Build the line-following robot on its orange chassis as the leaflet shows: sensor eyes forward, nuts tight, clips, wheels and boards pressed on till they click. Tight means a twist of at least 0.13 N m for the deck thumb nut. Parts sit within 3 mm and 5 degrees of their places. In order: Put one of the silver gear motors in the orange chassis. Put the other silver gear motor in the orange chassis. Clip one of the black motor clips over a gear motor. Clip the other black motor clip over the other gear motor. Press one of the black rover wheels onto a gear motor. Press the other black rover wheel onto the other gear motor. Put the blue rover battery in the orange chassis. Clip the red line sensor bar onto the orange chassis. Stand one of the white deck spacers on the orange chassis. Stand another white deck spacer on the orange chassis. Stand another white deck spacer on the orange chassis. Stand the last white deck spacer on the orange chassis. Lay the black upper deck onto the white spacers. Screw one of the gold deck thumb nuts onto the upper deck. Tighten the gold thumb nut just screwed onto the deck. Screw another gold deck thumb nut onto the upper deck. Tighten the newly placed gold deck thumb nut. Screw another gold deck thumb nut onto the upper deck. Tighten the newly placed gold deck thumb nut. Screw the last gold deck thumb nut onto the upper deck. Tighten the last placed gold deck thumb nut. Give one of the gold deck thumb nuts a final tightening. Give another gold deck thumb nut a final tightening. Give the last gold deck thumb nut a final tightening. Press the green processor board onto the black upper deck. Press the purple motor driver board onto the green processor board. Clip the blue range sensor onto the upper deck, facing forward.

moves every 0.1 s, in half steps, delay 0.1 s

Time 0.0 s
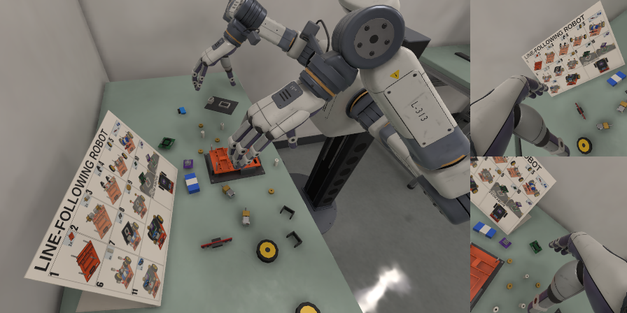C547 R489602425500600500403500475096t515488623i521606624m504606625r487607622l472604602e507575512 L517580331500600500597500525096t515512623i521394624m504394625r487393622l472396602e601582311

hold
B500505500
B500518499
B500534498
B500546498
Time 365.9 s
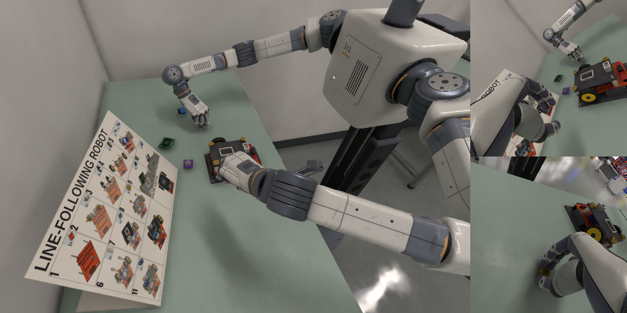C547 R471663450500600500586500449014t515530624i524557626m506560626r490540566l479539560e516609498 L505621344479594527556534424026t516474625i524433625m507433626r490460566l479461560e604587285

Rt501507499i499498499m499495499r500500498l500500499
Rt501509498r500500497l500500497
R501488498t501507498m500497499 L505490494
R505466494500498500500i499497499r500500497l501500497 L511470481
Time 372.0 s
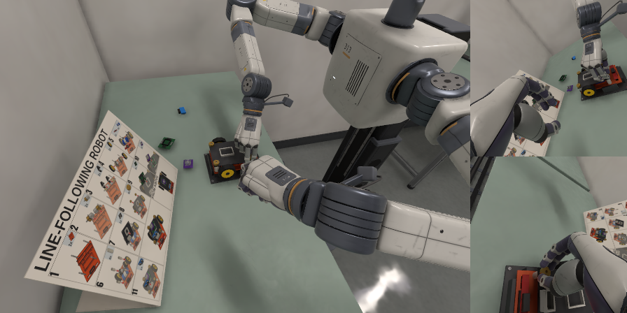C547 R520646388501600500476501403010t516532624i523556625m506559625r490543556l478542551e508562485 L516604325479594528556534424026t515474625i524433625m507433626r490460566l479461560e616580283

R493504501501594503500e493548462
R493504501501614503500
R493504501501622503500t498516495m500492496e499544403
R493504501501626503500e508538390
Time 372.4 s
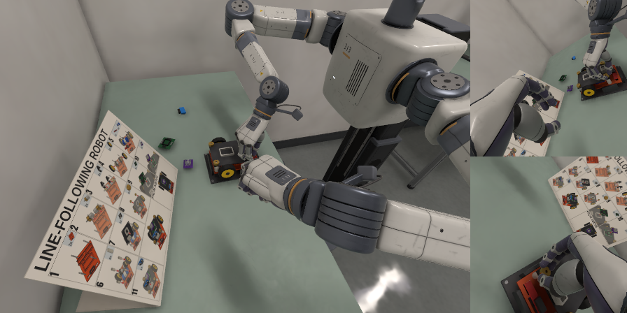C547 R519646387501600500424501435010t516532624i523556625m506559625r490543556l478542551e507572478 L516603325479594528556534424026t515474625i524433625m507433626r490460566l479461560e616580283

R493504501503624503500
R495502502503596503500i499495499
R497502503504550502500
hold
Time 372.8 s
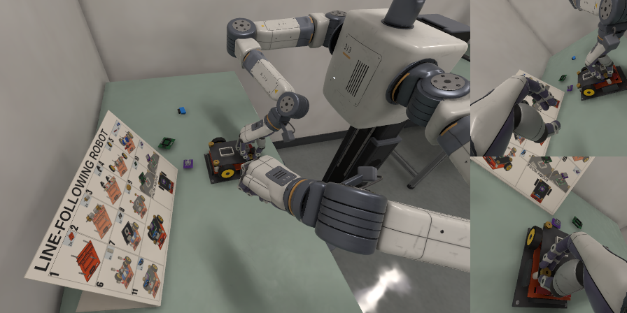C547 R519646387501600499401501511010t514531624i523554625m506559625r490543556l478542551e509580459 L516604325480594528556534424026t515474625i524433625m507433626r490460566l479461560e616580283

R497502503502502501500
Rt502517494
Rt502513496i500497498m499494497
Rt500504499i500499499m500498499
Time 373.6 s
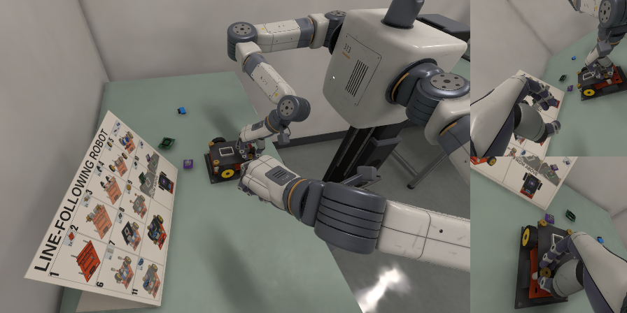C547 R518646388500600500402500519015t514528624i523556625m506560625r490543556l478542551e509581457 L516604325480594528556534424026t515474625i524433625m507433626r490460566l479461560e616580283

Rt501496500i500510500m500504501r500499504l501498505
Rt501500500r500498507l500499504
Rt501502500i500502500l500499503
Rt501503500m500501500r500500503l500500502
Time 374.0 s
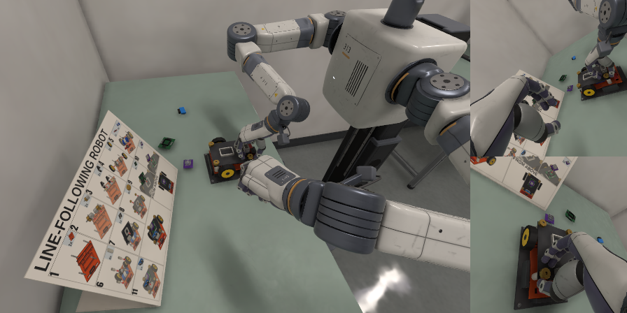C547 R518646388500600500402500518028t514524624i523567625m506566625r490541561l479540555e509582457 L516604325480594528556534424026t515474625i524433625m507433626r490460566l479461560e616580283

R502500501500492500500r500500502
R502500501500454500500r500500502l501500502e492478533
R501500503500410500500r500500502l501499502
R501500503500388500500l500500502e485458596
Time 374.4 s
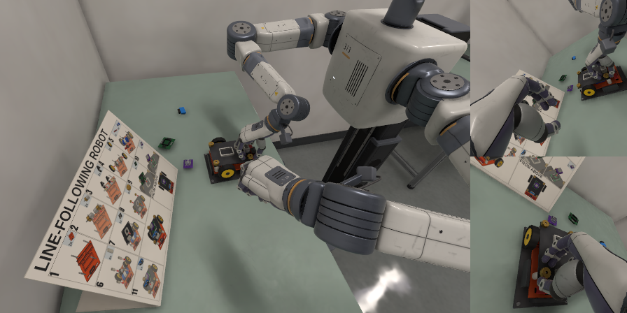C547 R519646388500600500400500505025t515527624i523567625m506567625r490540564l478539557e509580460 L516604325480594528556534425026t515474625i524433625m507433626r490460566l479461560e616580283

R503500503500382500500r500500501e491462603
R502500501498380499500l500500501e498462602
R502500501499384497500
R500498500498400499500e507454553
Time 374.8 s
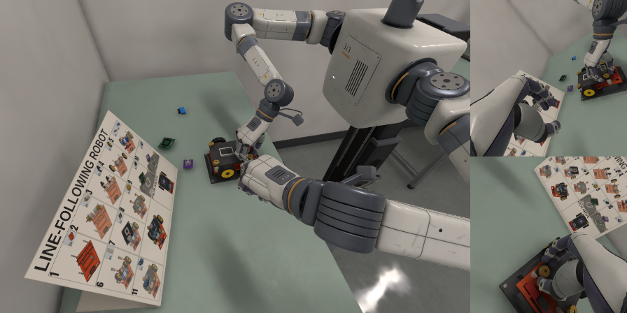C547 R519646388500600501428501431025t515527624i523567625m506567625r490540566l478539559e507572479 L516603325479594528556534424026t515474625i524433625m507433626r490460566l479461560e616580283

R500496500498420499500
R501498498498428499500e510428493
R500500500499438497500
R496498498498448499500
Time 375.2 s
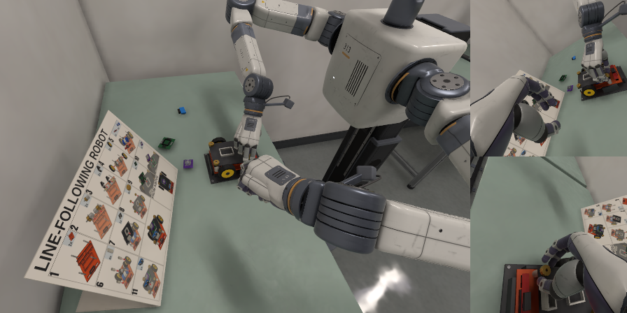C547 R520646388500600501482501402025t515527624i523567625m506567625r490540566l478539560e508561484 L516604325480594528556534424026t515474625i524433625m507433626r490460566l479461560e616580283

R495498498498456499500e499502502
R496500498498458499500e489560524
R499500502498456499500e487592534
R499500502500452500500e491600525
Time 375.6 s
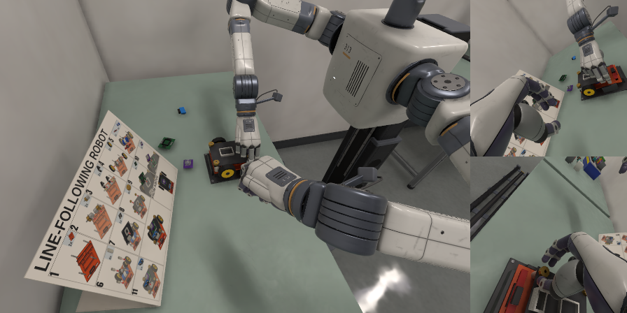C547 R519646388500600500516500401025t516527624i523567625m506567625r490540566l478539560e508559483 L516604325479594528556534425026t515474625i524433625m507433626r490460566l479461560e616580283

R500500500500436500500e497620512
R500502500500420500500t499498501e500616485
R499502502500406500500
R500502500500394500500
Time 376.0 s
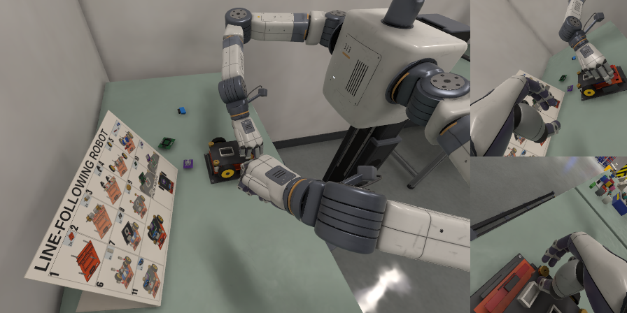C547 R519646388500600500557500418025t515527624i523567625m506567625r490540566l478539560e507582486 L516603325479594528556534424026t515474625i524433625m507433626r490460566l479461560e616580283

R501498498500386500500e502512398
R501500498500382500500
R500500500502380501500e514490386
R500500500502380501500
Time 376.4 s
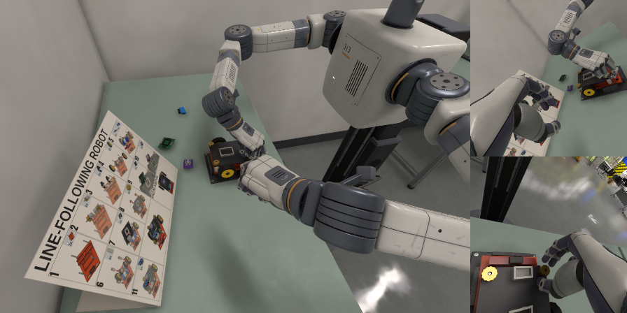C547 R519646388500600499598499482026t515526625i523567625m506567625r490540566l478539560e508587468 L516604325480594528556534424026t515474625i524433625m507433626r490460566l479461560e616580283

R498498499501380503500e524480397
R498500499501380503500
R497500501503400503500e521478437
R499500502503446503500
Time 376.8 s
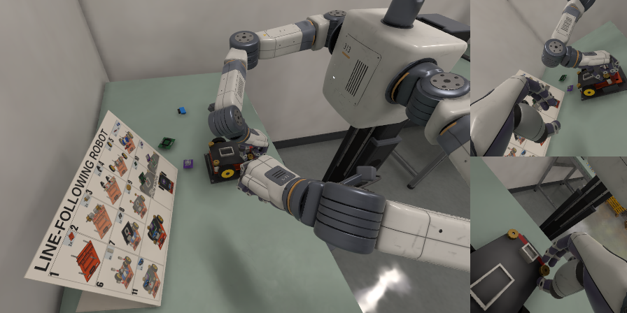C547 R519646388502600499578499562026t515526625i523567625m506567625r490540566l478539560e513585448 L516604325480594528556534424026t515474625i524433625m507433626r490460566l479461560e616580283

R497498501
hold
hold
Rt500507499i500496500m500495500
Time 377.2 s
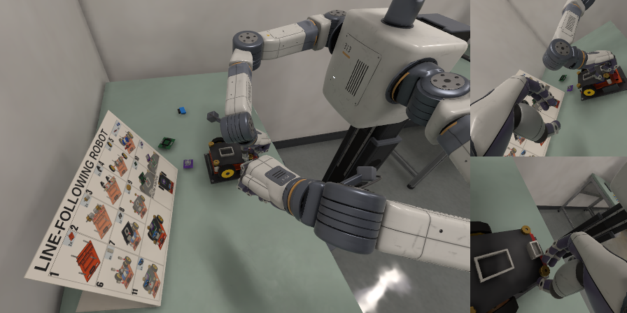C547 R519646388501600500561499579026t515526625i523567625m506567625r490540566l478539560e514583444 L516604325480594528556534424026t515474625i524433625m507433626r490460566l479461560e616580283

hold
Ri500495500m500495500
Rt500499500i500495500m500495500
Rt500499500i500495500m500495500
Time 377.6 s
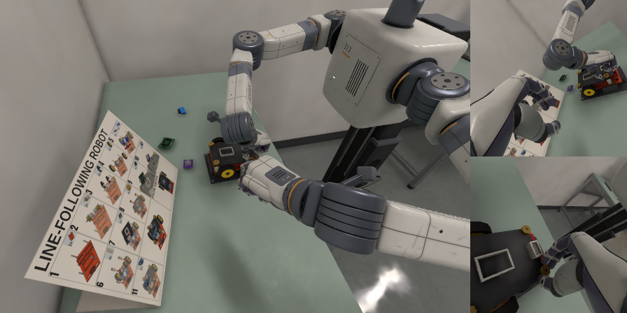C547 R519646388500600500561500579017t515531624i523563625m506562625r490540566l478539560e514583444 L516604325480594528556534424026t515474625i524433625m507433626r490460566l479461560e616580283

Ri500495500m500499500
Rt500503499i500499499m500498499
Rt501510497i499497498m500496497r500500498l501500498
Rt501513496i499496498m500494497r500500497
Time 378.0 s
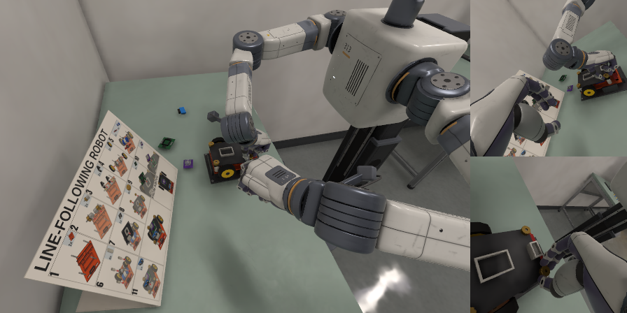C547 R519646388500600500561500579015t515530624i524559625m506560626r490540566l478539560e514583444 L516604325480594528556534424026t515474625i524433625m507433626r490460566l479461560e616580283

Rt501512497i499495498l501501497
R500500500500506500500r500500497
R500500500499544502500t501510498m499494498r500500497l501500497
R500502500499590502500l500500498e482516551
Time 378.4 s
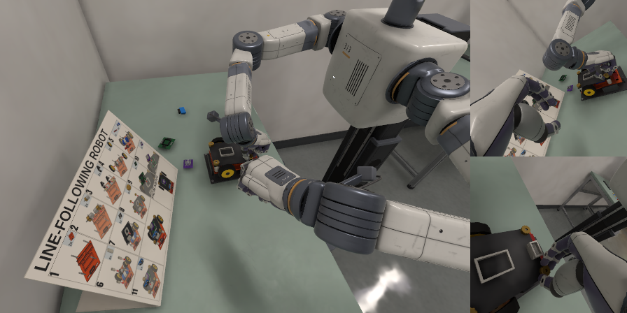C547 R519646388500600500565500576012t515532624i523559625m507560625r490540562l479540556e514583444 L516604325480594528556534424026t515474625i524433625m507433626r490460566l479461560e616580283

R500502500498618499500t501510497r500500497l500500498e475516581
R500500500498624499500t501511497l500500498
R500500500498624499500t501512496i499494499m500492497r500501497l500501498e478510608
R501502498500624500500t501514495i499493498m500491496l500501498
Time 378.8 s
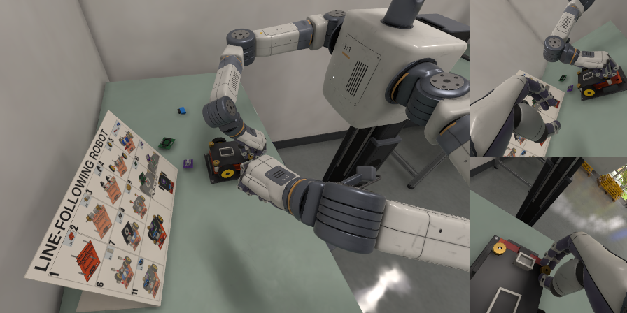C547 R519646388499600500600501504012t515533624i523559625m506560625r490540559l479540553e510587458 L516604325480594528556534424026t515474625i524433625m507433626r490460566l479461560e616580283

R499502497500626500500t501515495r500501498e492494617
R498502499498624499500r500501498l500501499
R498500499496608500500l500501499e500468583
R498500499497590501500e500444555
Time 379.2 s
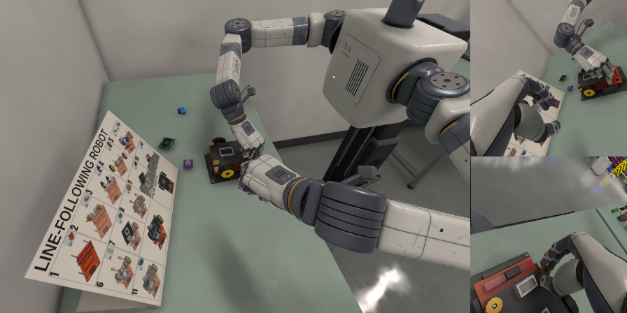C547 R519646388500600501567501425012t515533624i524558625m506560625r490542557l478541552e507585481 L516603325479594528556534424026t515474625i524433625m507433626r490460566l479461560e616580283

R496502498499578502500r499501499
R496502498500572500500
R496500498500566500500e502436501
R497502501500560500500
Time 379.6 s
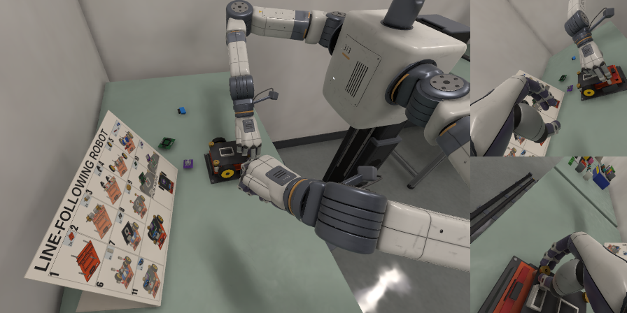C547 R519646388500600501518500402012t515533624i524558625m506560625r490542556l478542551e507574489 L516603325479594528556534424026t515474625i524433625m507433626r490460566l479461560e616581283

R498502499500558500500
R498502499500566500500
R497502501500576500500
R496502500499586502500
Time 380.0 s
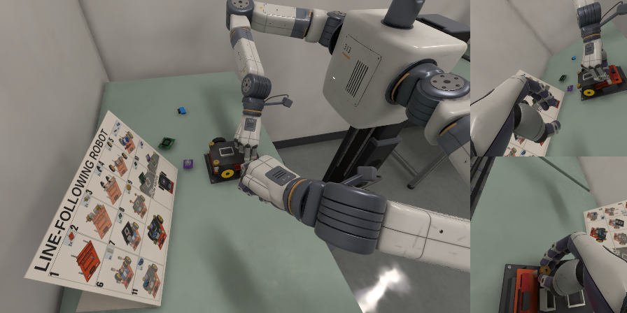C547 R519646388501600500474501403011t515533624i524558625m506560625r489542556l478542551e508570488 L516604325480594528556534424026t515474625i524433625m507433626r490460566l479461560e616580283

R496502498501600503500e495544447
R496502498502614501500
R496502498502622501500e501540400
R496500500501626503500
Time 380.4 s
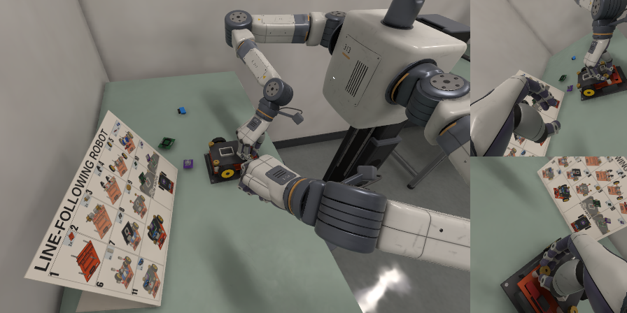C547 R519646388501600500416501445011t515532624i524558625m506560625r489542556l478542551e507579480 L516603325480594528556534424026t515474625i524433625m507433626r490460566l479461560e616581283

R497500501501596503500e511528411
R497500501502546501500
hold
R497500501502502501500
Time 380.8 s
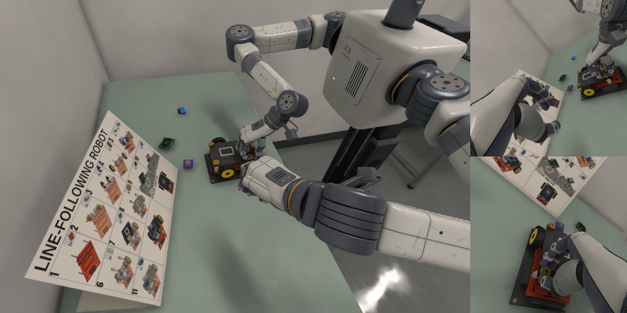C547 R519646388500600499400500496011t514532624i523557624m506559625r489542556l478542551e508585464 L516604325480594528556534424026t515474625i524433625m507433626r490460566l479461560e616581283

hold
hold
Rt502512497i499497499m500495498
Rt500503499i500499499m500498499
Rt500499500i500501500m500501500
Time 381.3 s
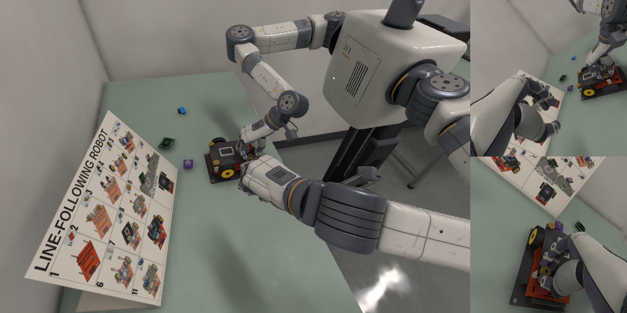C547 R519646388499600499400499497012t514531624i523557624m507559625r489542556l478542551e508585463 L516604325479594528556534424026t515474625i524433625m507433626r490460566l479461560e616581283

R497500501t500497500i500504500m500503500
Rt500496500i500505501m500505500
Ri500504500
hold
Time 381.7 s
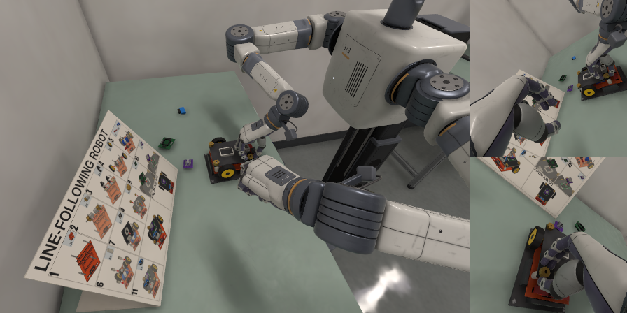C547 R519646388499600500400499497020t514527624i523561625m507563625r489542556l478542551e508585463 L516604325480594528556534424026t515474625i524433625m507433626r490460566l479461560e616581283

Rt501500500i500503500m500502500r500498502l500499501
Ri500503501m500502500r500498506l500499503
Ri500503501r500500505
R500500500501488498500r500500503l501499506
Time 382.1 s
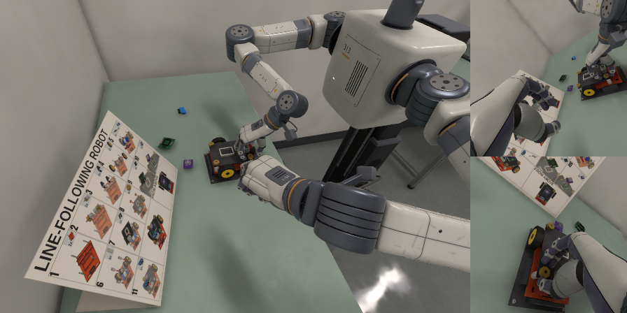C547 R519646388500600500400500497024t514526624i523565625m507566625r490540560l478541553e508585463 L516604325480594528556534424026t515474625i524433625m507433626r490460566l479461560e616581283

R500500500501446498500i500501500r500500502
R502500501500402500500i500501500r500500502l500500503e489468589
R501500503500380500500r500500502l500500502
R501500503498378499500r500500502e500456598
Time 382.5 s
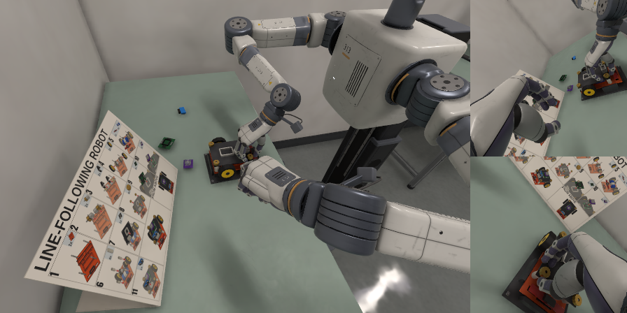C547 R519646388500600501412500453025t515526624i523566625m507566625r490541563l478540558e507582472 L516604325479594528556535425026t515474625i524433625m507433626r490460566l479461560e616580283

R502500501498384499500r500500502
R503500499499394497500r500500502e505440548
R503498499499410497500l501499501e505430518
R498496499496428498500r500499501
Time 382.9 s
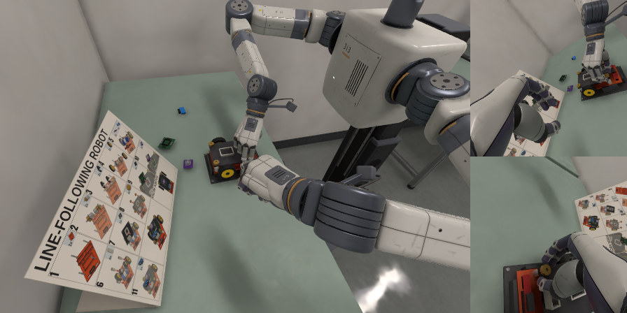C547 R519647388500600502473502404025t515526624i523567625m507566625r490541565l478540559e507572487 L516604325480594528556534424026t515474625i524433625m507433626r490460566l479461560e616580283

R498498499498442499500
R496500498498446499500
R496500498498444499500e496548509
R498500499499436497500e494602517 Le500496500
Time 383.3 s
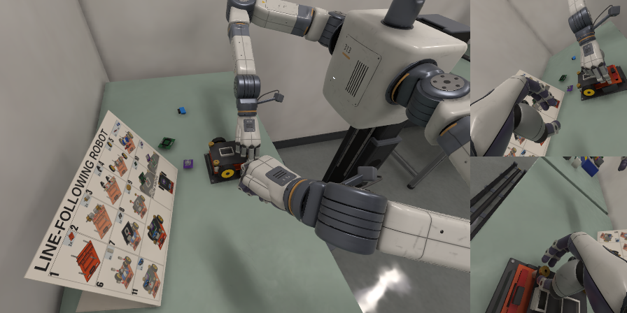C547 R519646388499600500515501401023t516528624i523567625m507566625r490540566l479539560e508563486 L516604325479594528556534425026t515474625i524433625m507433626r490460566l479461560e616580283

R501500503499426497500e499622506
R501500503500420500500t499498500e504614480
R500502500500406500500
R500502500500390500500t499497501
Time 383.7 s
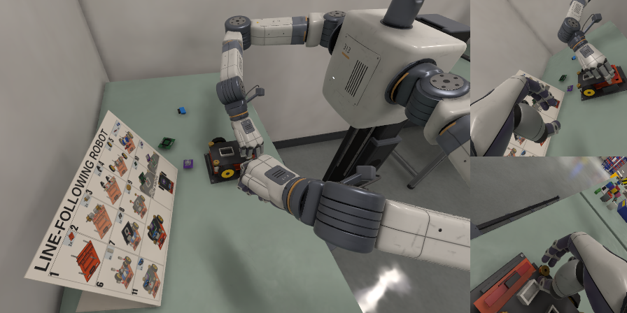C547 R519646388500600500563500422024t515528624i523567625m507566625r490540566l479539560e508585486 L516603325480594528556534424026t515474625i524433625m507433626r490460566l479461560e616580283

R501500498500378500500t500499500
R501500498500374500500e507496381
R501500498502374501500t501501500e512472379
R500500500502372501500
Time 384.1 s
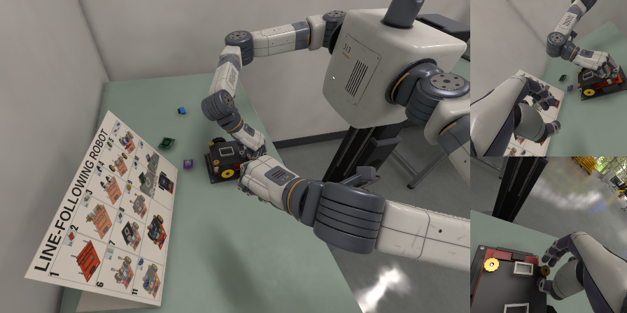C547 R519646388501600499600499497026t515526624i523567625m507566625r490540566l479539560e509591467 L516604325480594528556534424026t515474625i524433625m507433626r490460566l479461560e616580283

R500498500501376503500
R497500501501380503500
R497500501503414503500
R497500501503462503500
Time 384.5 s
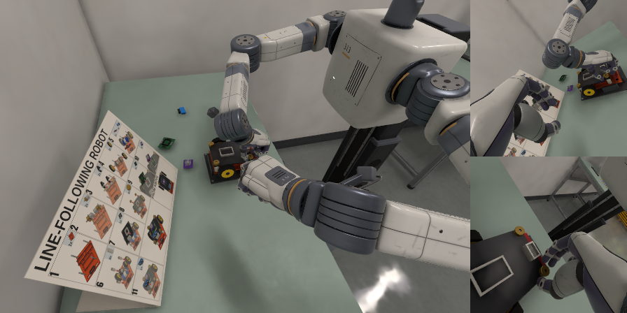C547 R520646388502600499568500574025t515526625i523567625m507566625r490540566l479539560e513587447 L516604325480594528556534424026t515474625i524433625m507433626r490460566l479461560e616580283

R497500501
hold
hold
Rt500506500i500495500m500495500
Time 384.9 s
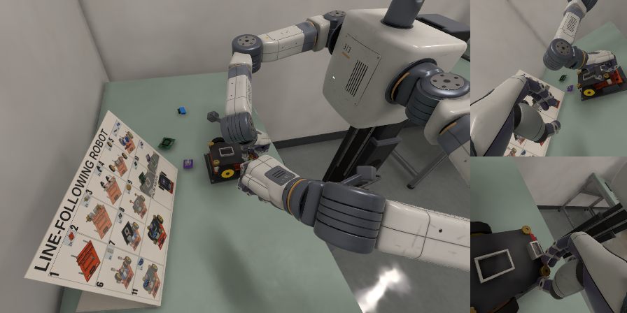C547 R519646389500600500561500579025t515526625i523567625m507566625r490540566l479539560e514586444 L516604325480594528556534424026t515474625i524433625m507433626r490460566l479461560e616580283

hold
Ri500495500
Rt499500500i500495500m500495500
Ri500495500
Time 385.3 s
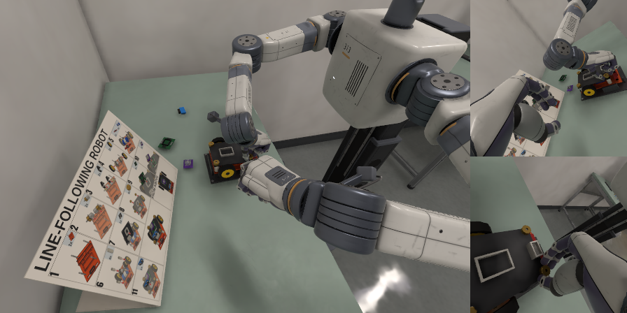C547 R519646388500600500561500579016t515531625i524561625m507562625r490540566l479539560e514586444 L516604325480594528556534424026t515474625i524433625m507433626r490460566l479461560e616580283

Ri500495500m499500500
Rt500504499i500499499m500499499
Rt501512497i499497498m500496498r500500499l500501498
Rt501515496i499495498m500493498r500500497l501500497
Rl501500497
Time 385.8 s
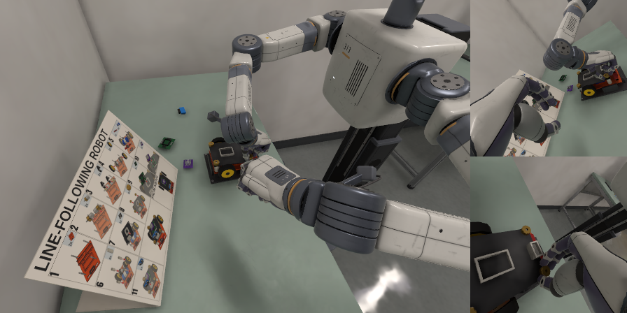C547 R519646388500600500561500579013t515531625i524559625m507560625r490540566l479539560e514586444 L516604325480594528556534424026t515474625i524433625m507433626r490460566l479461560e616580283

R500500500500518500500t501512496i499494498r500500497l501500497
R500500500500564500500m499494497r500500497e489510530
R500502500500604500500l501500498
R500502500500622500500t501513496m499493497r500500497l500500498e477522586
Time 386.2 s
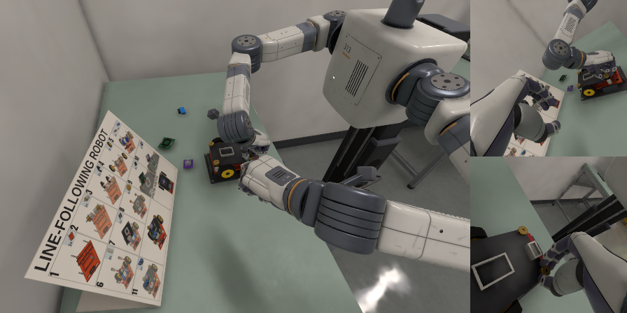C547 R519646388500600500575500566012t515532624i524558625m506560626r490540562l479539556e513587447 L516604325479594528556534424026t515474625i524433625m507433626r490460566l479461560e616580283

R500500500498624499500t501514496i499493498m500492497l500500498
R500500500497626501500t502516495m500491496r500501497l500500498e481512616
R500500500499626502500i498492497l500501498
R500500500500624500500r500501498e495496614
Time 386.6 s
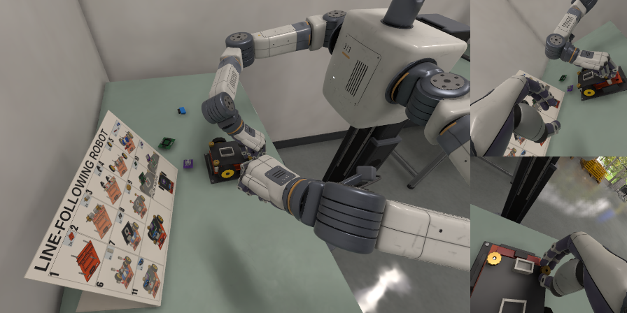C547 R519646388499600500599501484011t515533624i524558625m506560625r490540559l479539553e509591467 L516604325479594528556534424026t515474625i524433625m507433626r490460566l479461560e616580283

R498500499498618499500r500501499l500501499
R498500499497600501500e498452574
R498500499497580501500e495414546
R498500499497572501500r500501499l500501499e496398518 Le500500500
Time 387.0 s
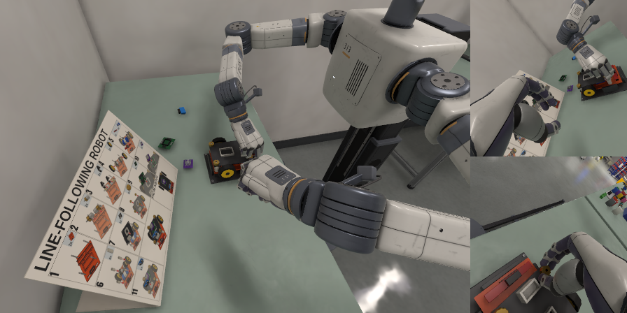C547 R519646388500600501555501417011t515533624i524558625m506560625r490541557l478540552e508587486 L516604325479594528556534424026t515474625i524433625m507433626r490460566l479461560e616580283

R496500500499568502500
R497500501500562500500e502424495
R497502501500560500500r499502499
R497502501500558500500
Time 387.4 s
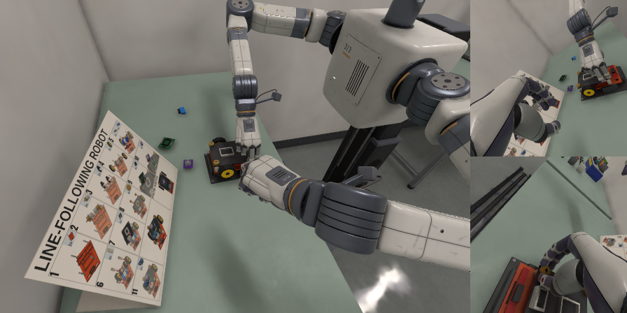C547 R519646388500600500510500401011t515533624i524558625m506560625r490542556l478541551e508569488 L516604325479594528556534425026t515474625i524433625m507433626r490460566l479461560e616580283

R497502501500566500500
R497502501500578500500
R496500500499588502500
R496500498500602500500e496548446
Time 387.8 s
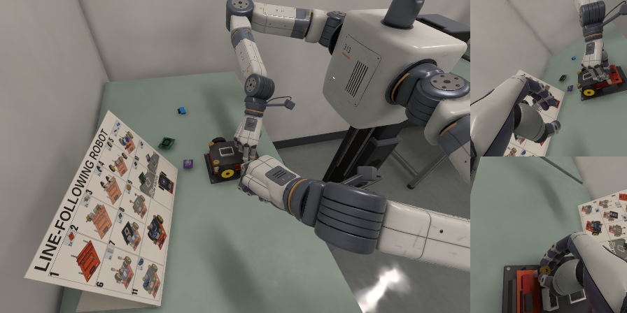C547 R519646388500600500464500407011t515533624i524558625m506560625r489543556l478542551e507572488 L516603325479594528556534424026t515474625i524433625m507433626r490460566l479461560e616580283

R496500498500614500500
R496500500502622501500e503538396
R496500500501622503500
R497500501501586503500e512528420
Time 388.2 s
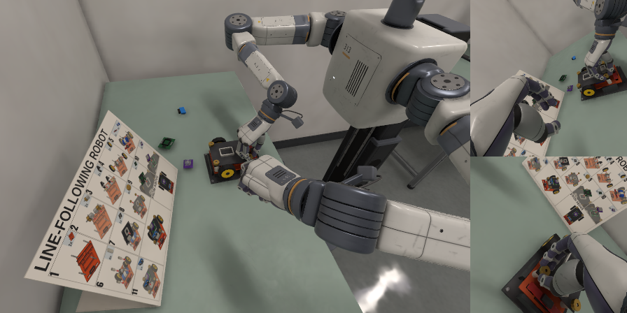C547 R519646388501600499409501460011t516532624i524558625m506559625r489543556l478542551e507581473 L516604325480594528556534424026t515474625i524433625m507433626r490460566l479461560e616580283

R499500502502538501500t501518494i499494498
hold
hold
hold
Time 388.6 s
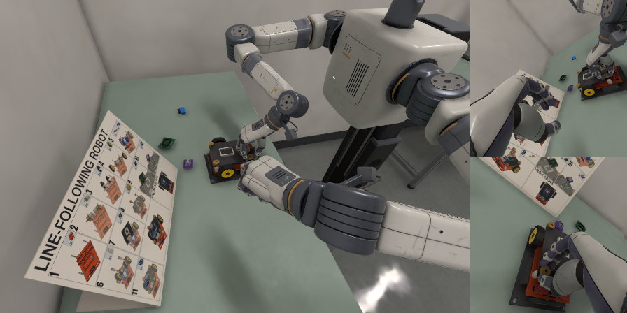C547 R519646388500600499400500497011t515532624i524557625m506559625r489543556l478542551e508585463 L516604325480594528556534424026t515474625i524433625m507433626r490460566l479461560e616580283

R497500501t501511497i499496499m500495498
Rt500502500i500499500m500499500
Rt500498500i500502500m500502500
Rt500497500i500504500m500504500
